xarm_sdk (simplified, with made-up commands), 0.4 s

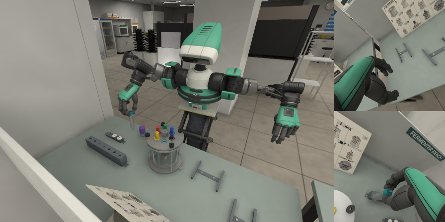R 554 -183 335, 1 0 -100, 94 -34 1, 12, tips 16 32 124, 24 59 125, 7 60 126, -11 43 56, -22 42 50. L 340 440 264, 0 0 -100, -100 -1 0, 46, tips 15 -16 124, 24 -77 125, 6 -77 125, -10 -40 66, -22 -39 60. Base. Camera 1019 253 703, -76 -40 -51, -46 89 -1
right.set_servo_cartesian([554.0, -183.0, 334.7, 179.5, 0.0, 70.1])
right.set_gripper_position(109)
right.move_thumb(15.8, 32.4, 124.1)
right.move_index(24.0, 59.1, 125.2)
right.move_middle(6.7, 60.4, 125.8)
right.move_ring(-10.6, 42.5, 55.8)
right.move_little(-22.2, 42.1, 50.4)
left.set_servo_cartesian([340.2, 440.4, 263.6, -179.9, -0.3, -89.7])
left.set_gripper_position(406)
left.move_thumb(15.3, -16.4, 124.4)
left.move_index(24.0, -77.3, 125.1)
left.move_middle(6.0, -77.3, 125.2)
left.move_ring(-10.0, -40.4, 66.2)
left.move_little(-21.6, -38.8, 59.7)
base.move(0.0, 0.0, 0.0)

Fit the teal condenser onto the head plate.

right.set_servo_cartesian([535.8, -80.4, 354.0, 179.7, -0.1, 70.2])
right.set_gripper_position(0)
right.move_thumb(16.8, 52.4, 117.1)
right.move_index(22.2, 50.5, 122.2)
right.move_middle(5.9, 48.6, 120.7)
right.move_ring(-10.8, 42.8, 55.5)
right.move_little(-21.7, 42.1, 50.3)
left.set_servo_cartesian([340.0, 440.6, 263.3, -179.9, -0.3, -89.7])
left.set_gripper_position(405)
left.move_thumb(15.2, -16.6, 124.4)
left.move_index(24.0, -76.8, 125.1)
left.move_ring(-10.0, -40.5, 66.2)
left.move_little(-21.4, -38.8, 59.7)
base.move(-0.1, 0.1, 0.0)
